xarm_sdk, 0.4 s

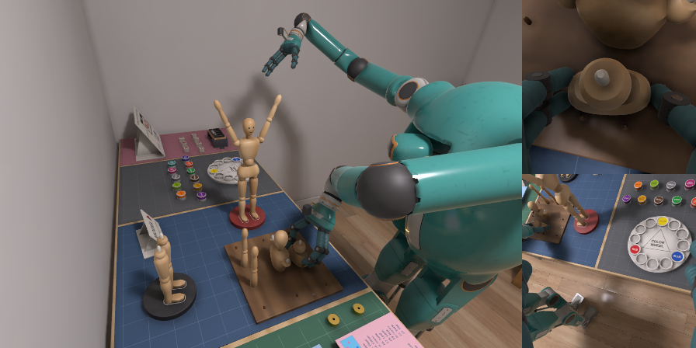R 443 -500 419, 43 61 -67, 61 -74 -28, 126, tips 0 -75 146, 12 74 147, -12 74 147. L 425 87 32, 49 37 -79, 49 -87 -10, 62, tips 0 42 146, 12 -36 147, -12 -40 147. Base. Camera 580 623 584, -6 -87 -49, -100 5 4
right.set_servo_cartesian([442.5, -500.3, 418.6, -157.2, -43.8, 23.5])
right.set_gripper_position(850)
right.move_thumb(0.0, -74.9, 145.6)
right.move_index(11.5, 73.6, 146.7)
right.move_middle(-11.5, 73.6, 146.7)
left.set_servo_cartesian([425.3, 86.7, 31.9, -172.8, -37.0, 24.9])
left.set_gripper_position(420)
left.move_thumb(0.0, 41.8, 145.6)
left.move_index(11.5, -35.6, 146.6)
left.move_middle(-11.5, -39.6, 146.7)
base.move(0.0, 0.0, 0.0)

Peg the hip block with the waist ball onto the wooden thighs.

right.set_servo_cartesian([442.4, -500.2, 418.8, -157.2, -43.8, 23.5])
left.set_servo_cartesian([425.4, 86.9, 84.0, -172.8, -37.0, 24.9])
left.set_gripper_position(319)
left.move_thumb(0.0, 38.8, 145.6)
left.move_index(11.5, -33.4, 146.5)
left.move_middle(-11.5, -36.7, 146.6)
base.move(0.0, 0.1, 0.0)
